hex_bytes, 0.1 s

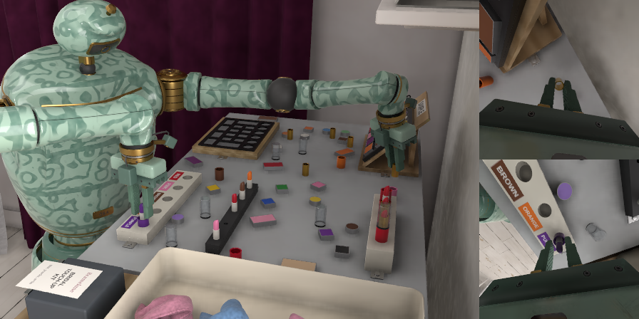R -207 530 975, 0 100 -1, 87 0 -50, 23. L 395 525 1208, 23 97 13, 47 0 -88, 17. Base. Camera 590, 0 39 92, 100 0 0

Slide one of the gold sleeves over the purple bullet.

7FC7FE7EB800800800CA37E27FD7DB7FD7FF80EE5D800800800
